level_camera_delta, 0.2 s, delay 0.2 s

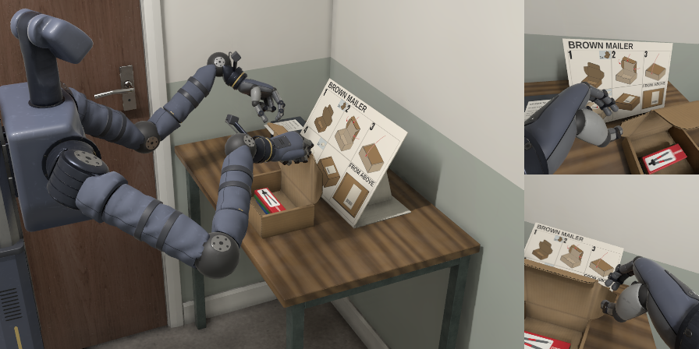R 81 895 1667, 27 79 55, 85 -47 26, 25, tips 15 27 124, 23 67 125, 6 68 125, -10 41 64, -22 40 57. L 24 927 1977, 28 70 -65, -92 0 -40, 26, tips 15 -26 125, 24 -67 125, 6 -67 125, -10 -40 66, -22 -39 60. Base. Camera 1140, 0 49 87, 100 0 0

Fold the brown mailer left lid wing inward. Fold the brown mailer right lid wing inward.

R538508484507490532501t500499500i500500500m500500500r500499502l500500502 L500500500500500500501t500500500i500500500m500500500r500500500l500500500 B500500500
